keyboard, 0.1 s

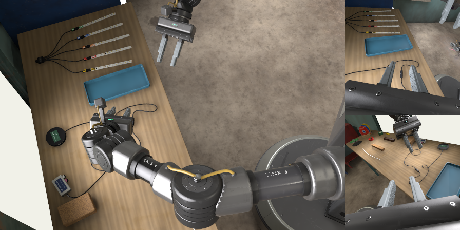R -68 976 683, -32 51 -80, -93 2 38, 34. L -207 1021 534, 10 62 78, 99 0 -13, 34. Camera 1145, -5 89 45, 100 5 0

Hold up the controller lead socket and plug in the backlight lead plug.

esc
